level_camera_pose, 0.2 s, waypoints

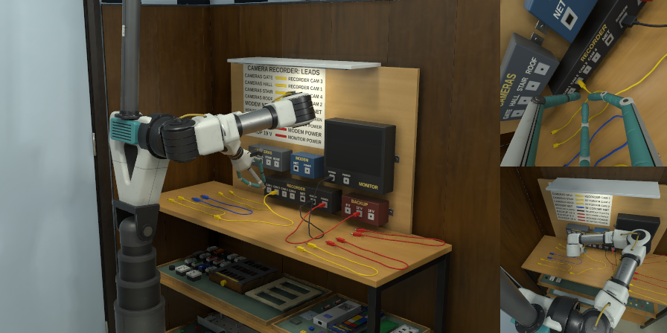R 37 613 2343, 45 70 56, -43 71 -55, 16, tips 0 -14 200, 11 10 200, -10 10 200. Base. Camera 717, 0 23 97, 100 1 0
R509653836545570556457571445016t500500500i500500500m500500500 B500500500

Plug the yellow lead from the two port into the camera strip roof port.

R499643826523570568478571433015t500501500i501497500m499498500 B500501500
